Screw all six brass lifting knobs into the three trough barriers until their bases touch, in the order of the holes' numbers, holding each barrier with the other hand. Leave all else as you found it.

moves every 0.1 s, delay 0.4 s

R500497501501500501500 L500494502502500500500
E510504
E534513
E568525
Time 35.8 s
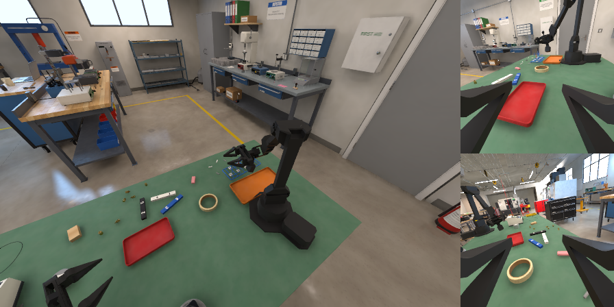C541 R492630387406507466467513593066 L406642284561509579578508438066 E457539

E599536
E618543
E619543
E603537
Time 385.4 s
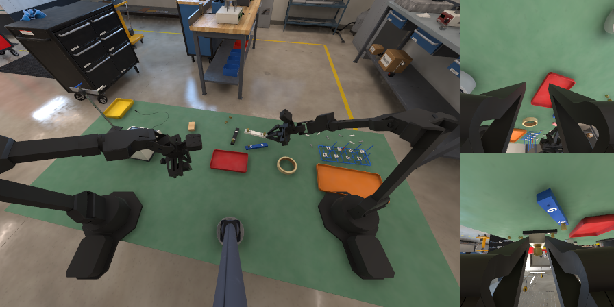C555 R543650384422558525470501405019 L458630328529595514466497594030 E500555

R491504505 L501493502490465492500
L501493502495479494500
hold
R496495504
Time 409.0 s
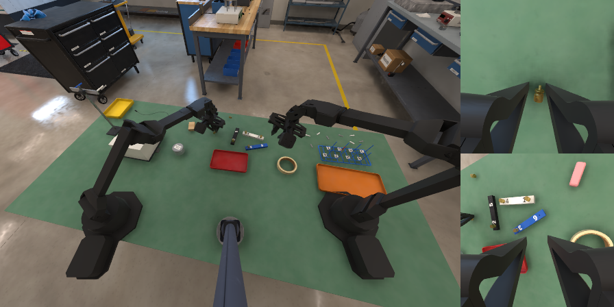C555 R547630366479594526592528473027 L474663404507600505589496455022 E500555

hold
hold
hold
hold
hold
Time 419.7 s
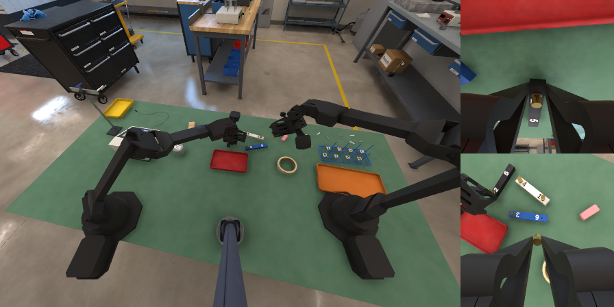C555 R548630366480594526592509539011 L498663385506595531402499521019 E500555

L497441454501538497500
L492450444501546496500
L484461437500549496500
L477472434500549496500
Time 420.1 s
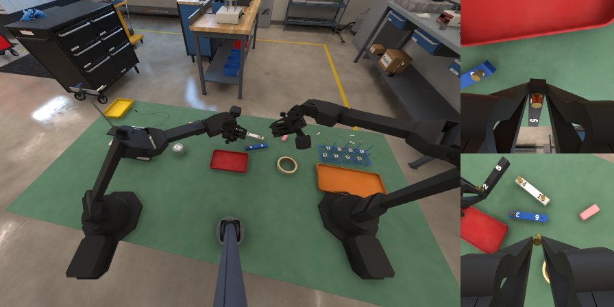C555 R548630366480594526592509539011 L498652381509595530405499531019 E500555

L470483435500546496500
L467492436500542496500
L465501439500539496500
L464508441500536497500
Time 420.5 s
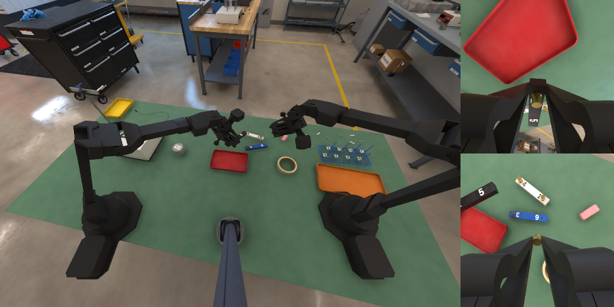C555 R548630366480594526592509539011 L494643364521596520432499573019 E500555

L465514448500532497500
L468519456500527497500
L476526469500519498500
L485531480500511498500
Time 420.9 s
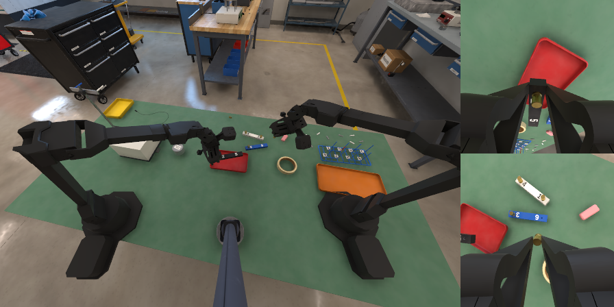C555 R548630366480594526592509539011 L483645344527596506475501597019 E500555

L493528489500505498500
L498525494
L501517497500501499500
L502510498
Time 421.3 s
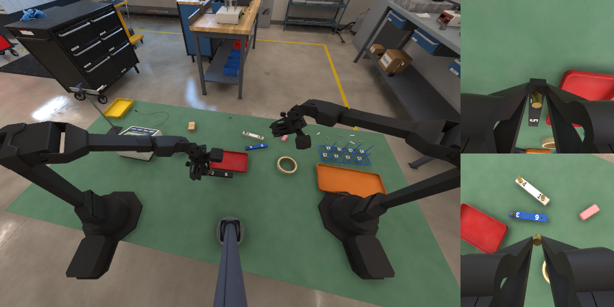C555 R548630366480594526592509539011 L472654331527596496504503600019 E500555

hold
hold
hold
hold
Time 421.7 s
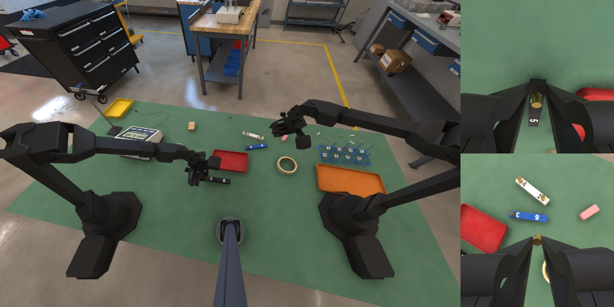C555 R548630366480594526592509539011 L471662329528596496506503600019 E500555

L501500499500501500519
hold
hold
L502499496500501500500
hold
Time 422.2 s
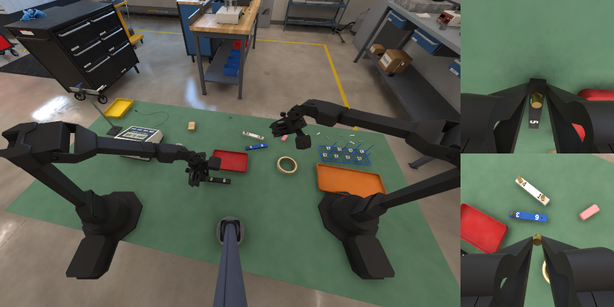C555 R548630366480594526592509539011 L471663329528596496506503600019 E500555

hold
L505489499501501498500
L507481503501501496500
L506476503501501492500
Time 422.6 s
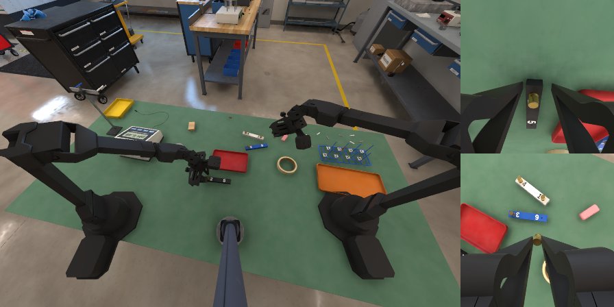C555 R548630366480594526592509539011 L470663330528596496505502600038 E500555

L505473503500501487500
L504475503498500481500
L501481501497499477503
L502485501496499474500
L502486502496497474500
L502490501495497474500
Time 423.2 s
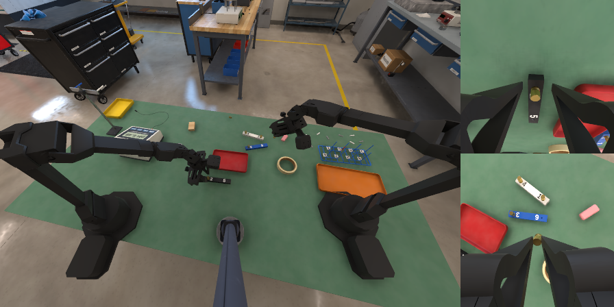C555 R548630366480594526592509539011 L471660329532595495508503600038 E500555

L501492501494496475500
L501491502495496474500
L501490504495495474500
L501490506496495477500
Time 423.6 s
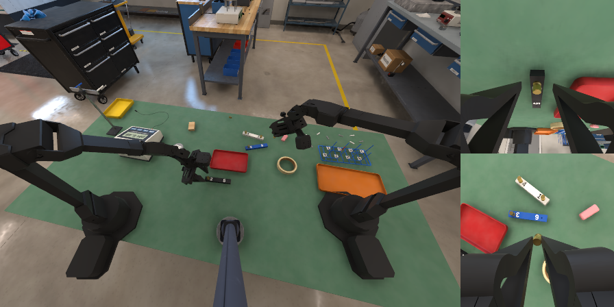C555 R548630366480594526592509539011 L471658329553584489513504599041 E500555

L501490507497495482500
L501493506498496488500
hold
hold
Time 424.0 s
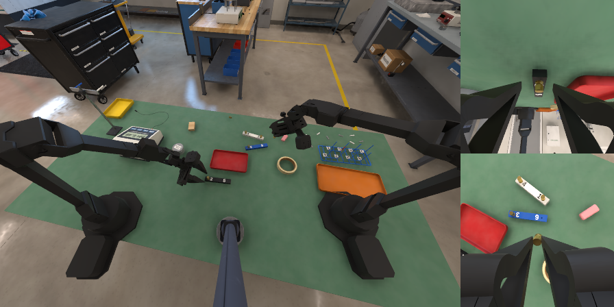C555 R548630366480594526592509539011 L471656328573567486514504599041 E500555

hold
L501500500
L502503499501500499495
L502507497
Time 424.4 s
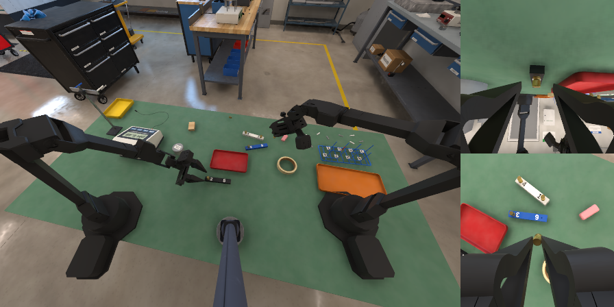C555 R548630366480594526592509539011 L471655330583555488511505599041 E500555

L503510496500501499497
L503510496
L503508497500501499500
L503504499
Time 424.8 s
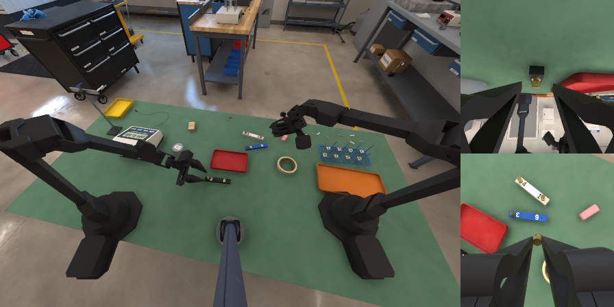C555 R548630366480594526592509539011 L471655330583554488511505599037 E500555

hold
hold
hold
L503496499500501499466
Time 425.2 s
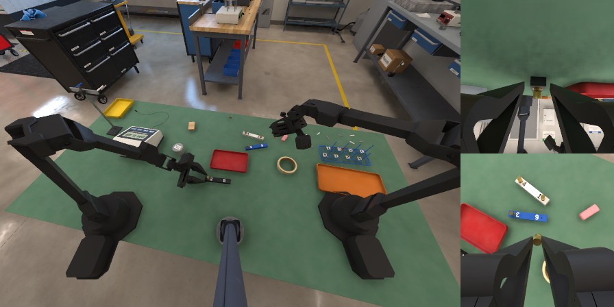C555 R548630366480594526592509539011 L471659329583554488511505599034 E500555

hold
hold
hold
L503496501501500498500
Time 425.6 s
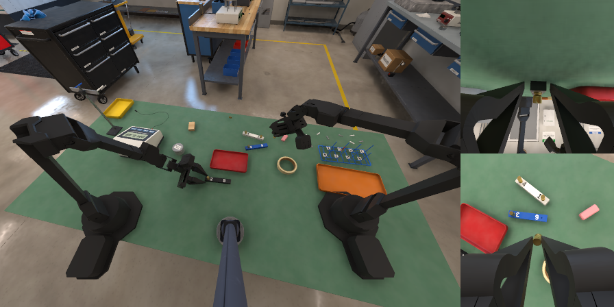C555 R548630366480594526592509539011 L471660329583555488511505599034 E500555

hold
hold
hold
R489492500501498501500
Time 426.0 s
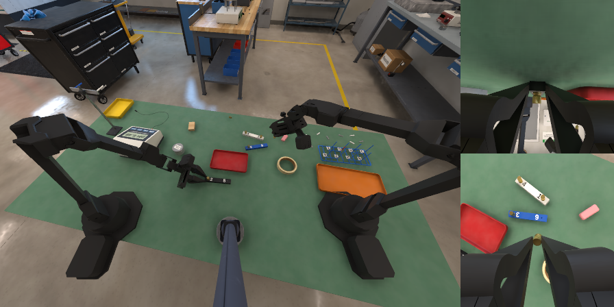C555 R548630366480594526592509539011 L471660329583555487512505599019 E500555

R478494498500495500500 L502497499
R463497493498490498500 L502498499
R450501487497486496500
R441504481496484495500 L502499499
R435507475495483494500 L502500499
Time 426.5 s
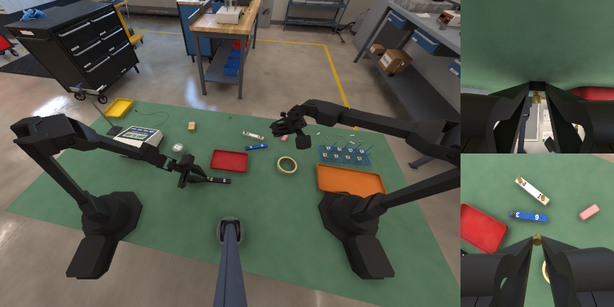C555 R548630366480595526592509539011 L471660329583555488511505599019 E500555

R433508470495482494500
R434508465495482493500
R438510461495482493500
R441512457495482493500
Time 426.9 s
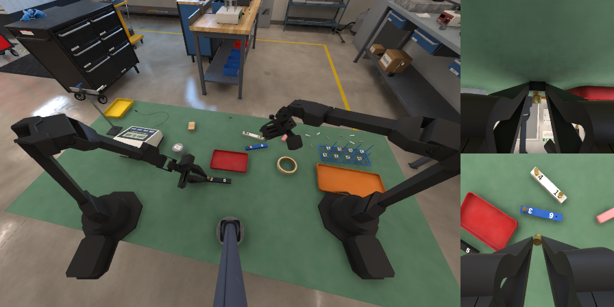C555 R537632363482597519587506549011 L471660329583554488511504599019 E500555

R446513454496482494500
R449514452496483494500
R453513451497484494500
R458512452497485494500
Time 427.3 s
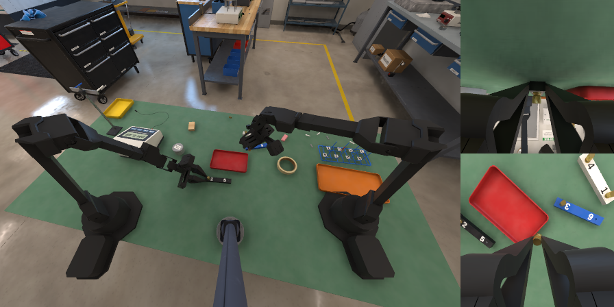C555 R518638352489599509577503564011 L472660329584554488511504599019 E500555

R466508460498487496500
R475504470499491497500
R483499483
R490495493500497501500
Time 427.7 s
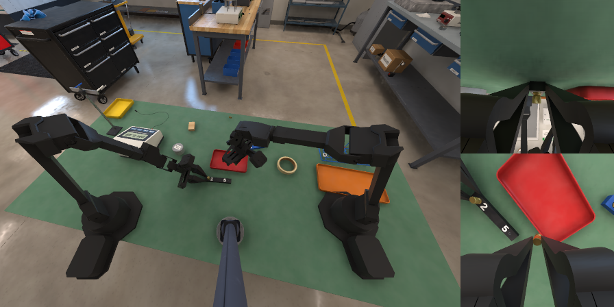C555 R503645338498600502565500576011 L472660329584554488511505599019 E500555

R493492498
hold
R495491501
R497495504499500503500
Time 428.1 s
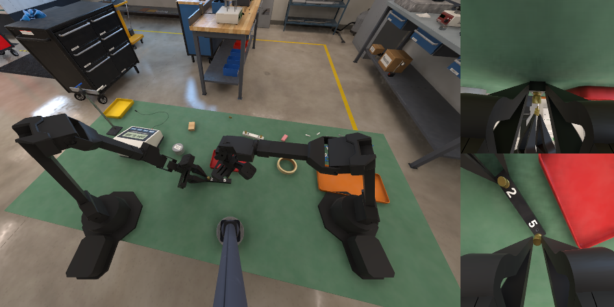C555 R495650326505600499555498583011 L472660329584553488511505599019 E500555

R499499506497499503500
R501502508495499504500
R502505509493499504500
R502505508493499504500
R501503505494499504500
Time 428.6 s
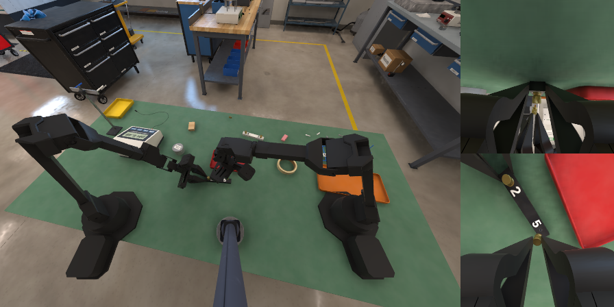C555 R494650325504600499554499584011 L472660329584553488511505599019 E500555

hold
hold
hold
hold
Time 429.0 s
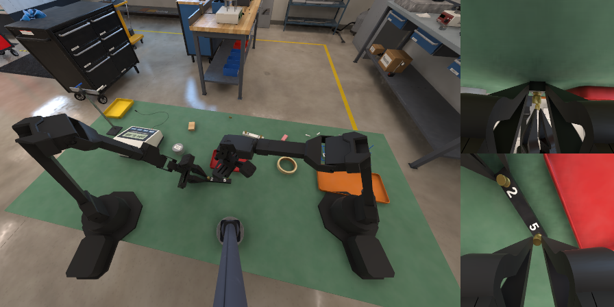C555 R495653327502600492553506585011 L472660329584553488511505599019 E500555

R498495500499499502500
R497496499
R497498498499499501500
R497499499499500501500
R497499499499500501500
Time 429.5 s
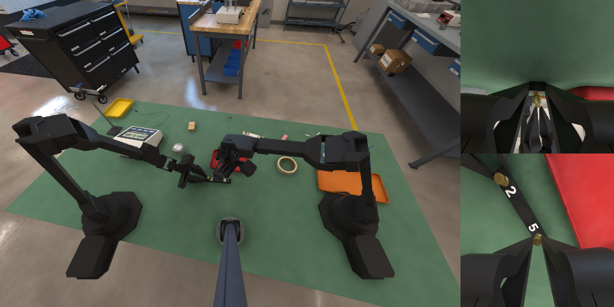C555 R495654327501599489553509585011 L472660329584553488511505599019 E500555

R497498499
R497497500
hold
hold
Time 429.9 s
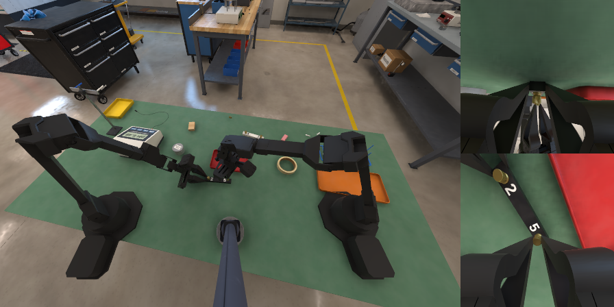C555 R495656327501599488552510585011 L472660329584553488511505599019 E500555

R496495500503524501500
R496494500506549501500
R495492500509568500500
R495490500511573500500
R495490500510574498500
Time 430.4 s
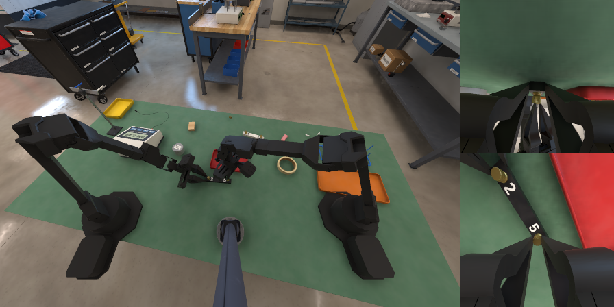C555 R495656326502599487553510584011 L472660329584553488511505599019 E500555

R495489500509575498500
R495489500506575499500
R495489500504575501500
R495490501503576502500
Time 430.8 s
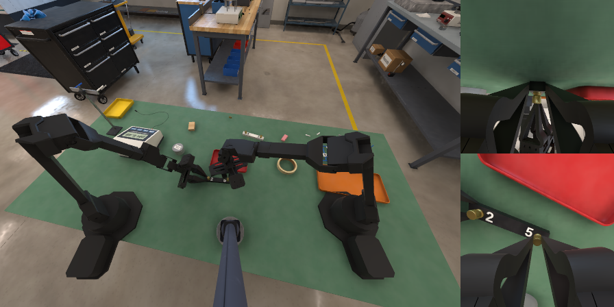C555 R495657326499600496597501525011 L472660329584553488511505599019 E500555

R495490501502575503500
R495490501502576504500
R495490501502571504500
R495490501502551504500
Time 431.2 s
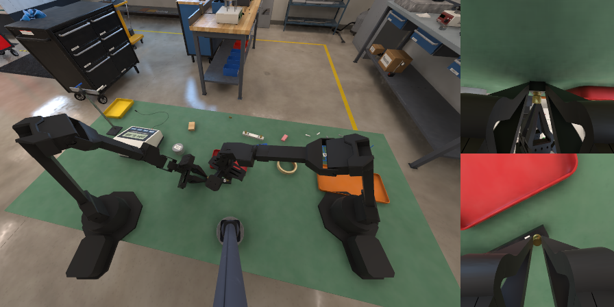C555 R495656326502600502581499442011 L472660329584553488511505599019 E500555

R495490501501527503500
hold
hold
R495491501501523503500
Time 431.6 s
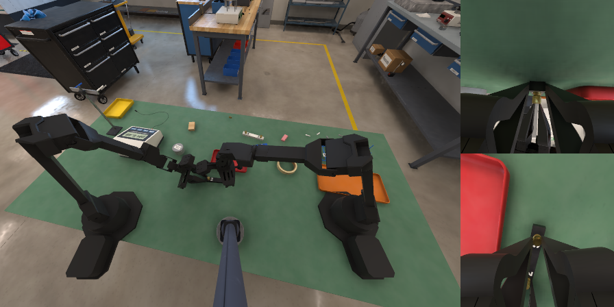C555 R495656326503600502510502400011 L472660329584553488511505599019 E500555

R496491502502545504500
R496491502502561504500
R496491502502566504500
R496491502502567504500
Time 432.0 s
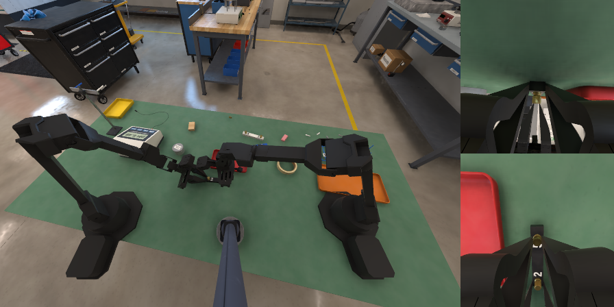C555 R495656326503600502495502400011 L472660329584553488511505599019 E500555

R496491502502568504500
R496491502502568504500
R496491502502568504500
R496491502502568504500
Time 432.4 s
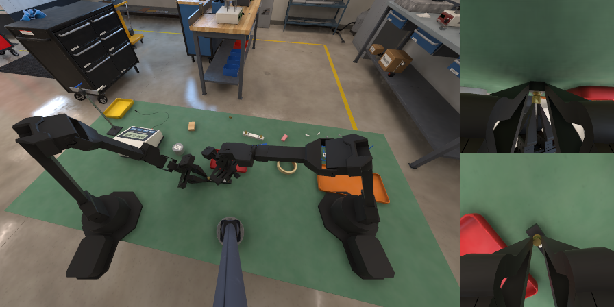C555 R495656326503600502433504425011 L472660329584553488511505599019 E500555

R496491502502568505500
R496491501502568505500
R496490501502567505500
R496490501502567505500
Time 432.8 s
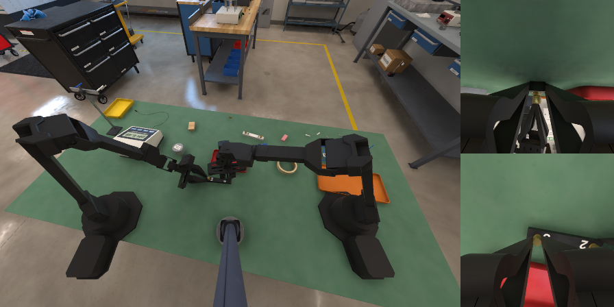C555 R495656327503600502400504495011 L472660329584553488511505599019 E500555

R496490501502568505500
R496490501502568505500
R496490501502564505510
R496490501502546505500
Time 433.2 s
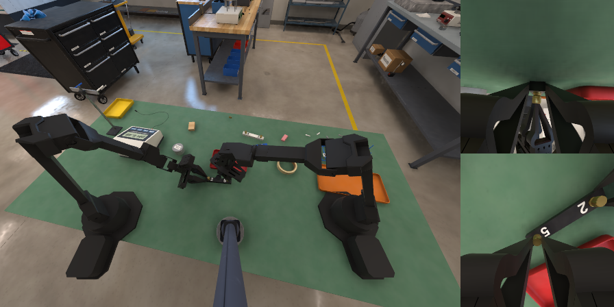C555 R495656326504600502425501567011 L472660329584553488511505599019 E500555

hold
R497489501501509503500
R497488501501499503500
R497488501500477502500
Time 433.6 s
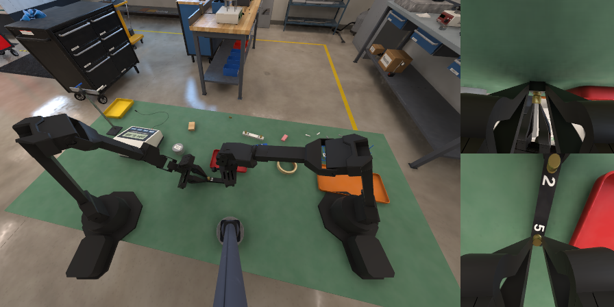C555 R495657326503600502492498600016 L472660329584553488511505599019 E500555

R497488501500452501500
R496489500499433501500
R496489501499426501500
R495489501499424501500
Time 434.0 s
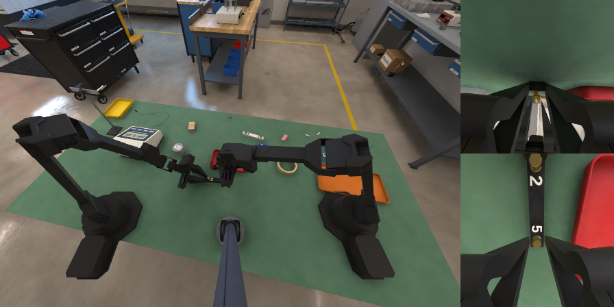C555 R495657326503600502503498600021 L472660329584553488511505599019 E500555

R495490501499423501500
R495490501499423501500
R495491502499423501500
R495491502499423501500
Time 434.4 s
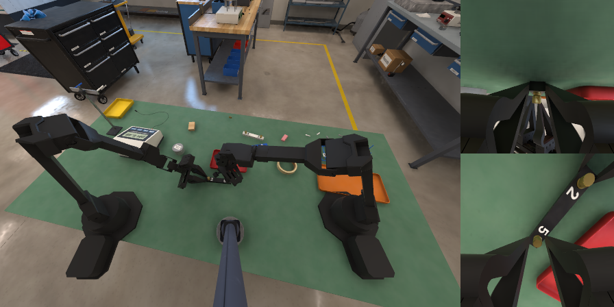C555 R495657326503600502435501576021 L472660329584553488511505599019 E500555

R495491502499424501500
R495491502499424501500
R495491502499424501500
R495491502499423501500
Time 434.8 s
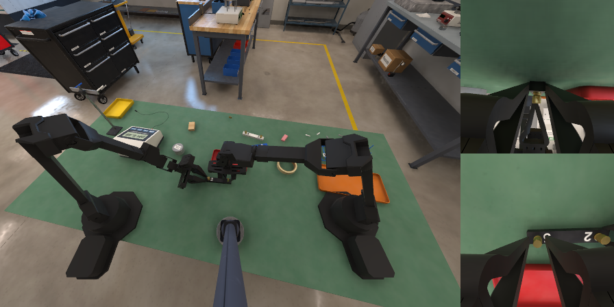C555 R495657326503600502400503496021 L472660329584553488511505599019 E500555

R495491502500423501500
R495491502500423501500
R495491502500423501500
R496491501499422500500
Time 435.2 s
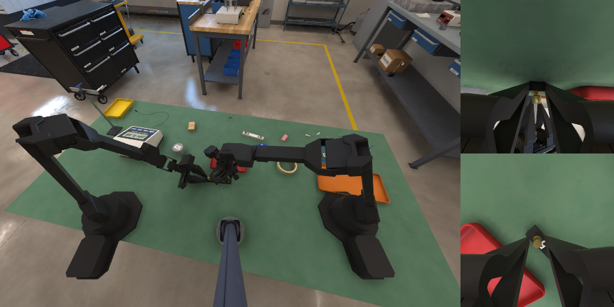C555 R495657326503600502440503420021 L472660329584553488511505599019 E500555

R496491501499423500500
R496491501499423500500
R495491501499424501500
R495491501499423501500
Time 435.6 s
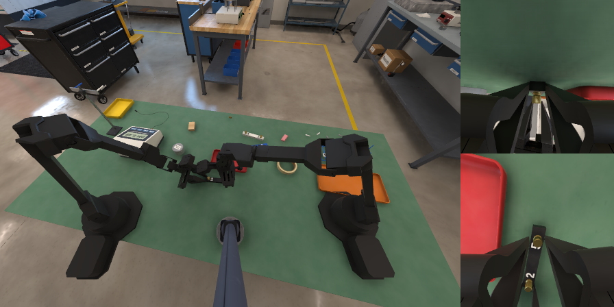C555 R495657326503600502526501403021 L472660329584553488511505599019 E500555

R495491501499423501500
R495491501499423501500
R495491501500423501500
R495491501499423501500
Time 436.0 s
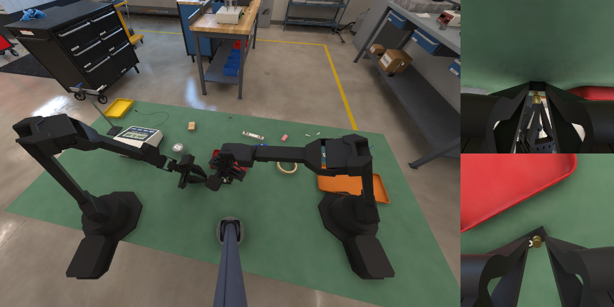C555 R495657326503600502591498460021 L472660329584553488511505599019 E500555

R496491501500428501500
R496491501500449501500
R496491501500472502500
hold
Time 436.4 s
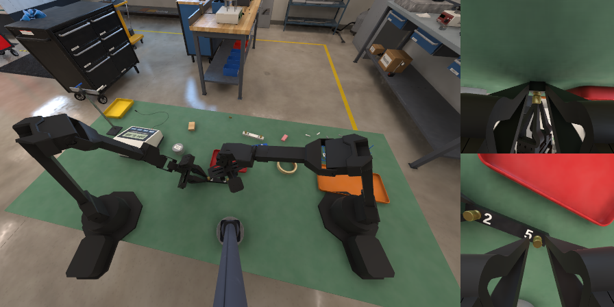C555 R495657327503600502588497547021 L472660329584553488511505599019 E500555

hold
R497491501501499502479
hold
hold
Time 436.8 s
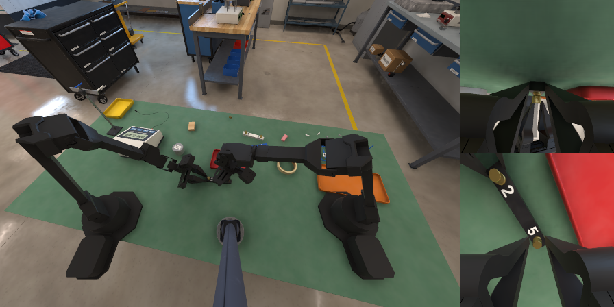C555 R495657327502600502551497586021 L472660329584553488511505599019 E500555

hold
R497491501501504502500
R497491501501524503500
R497491501501549503500
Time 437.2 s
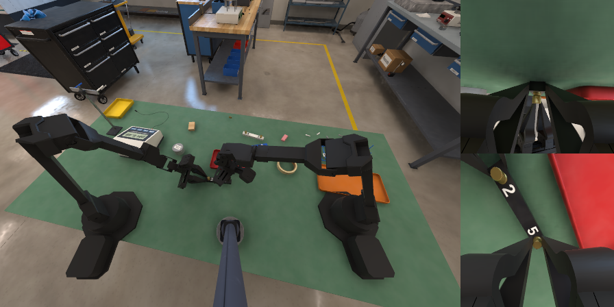C555 R495657327502600502549497587011 L472660329584553488511505599019 E500555

R497492501502567504500
R497492500502574504500
R497492500502576504500
R497493499502576504500
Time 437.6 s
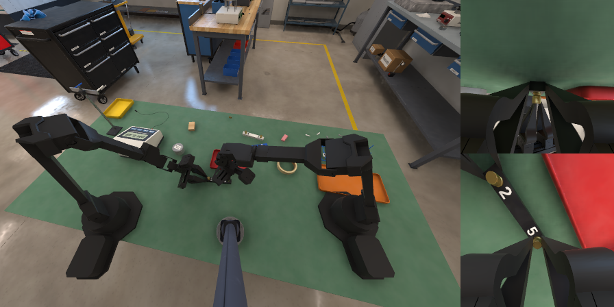C555 R495657327502600502561497579011 L472660329584553488511505599019 E500555

R496493499502576504500
R496493499502577504500
R496493499502577505500
R495493500502577505500
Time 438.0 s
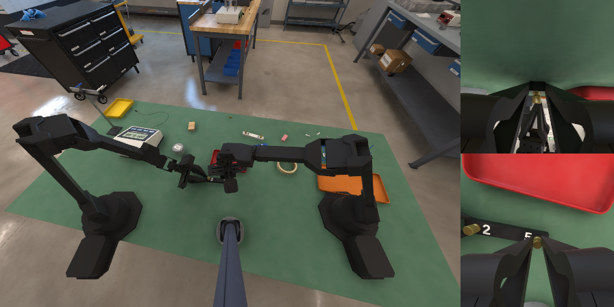C555 R495657327503600503600497506011 L472660329584553488511505599019 E500555

R495493500502577505500
R495493500502577505500
R495493500502577505500
R494494501503577505500
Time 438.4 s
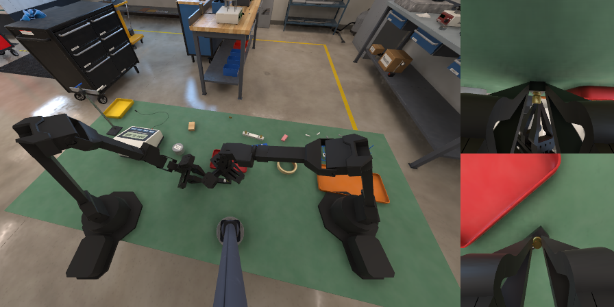C555 R495657327504600502567499426011 L472660329584553488511505599019 E500555

R494493501503576505500
R494493501503576505500
R495493502503577505500
R495493502503577505500
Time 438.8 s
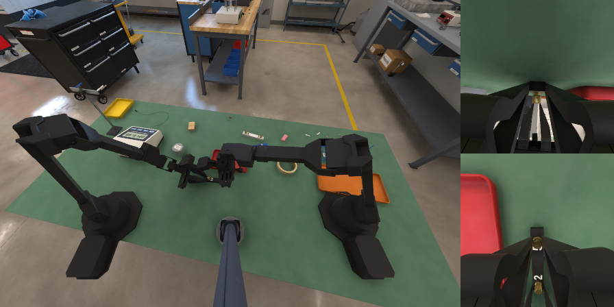C555 R496657326504600502484502401011 L472660329584553488511505599019 E500555

R495493502502577505500
R496493502502577505500
R496493502502577504500
R496493503502577504500
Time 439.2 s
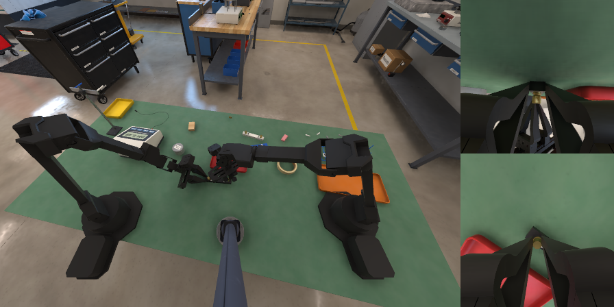C555 R495657326503600502413504451011 L472660329584553488511505599019 E500555

R497493503502577504500
R497493502502577504500
R497493502502578504500
R497493502502573504510
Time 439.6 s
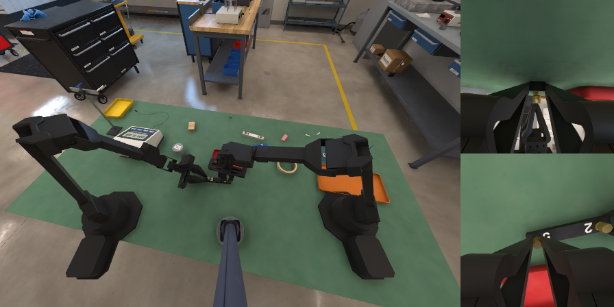C555 R495657326503600502407502537011 L472660329584553488511505599019 E500555

R498493502502552503500
R498493501501528502500
hold
R498493501500499502500
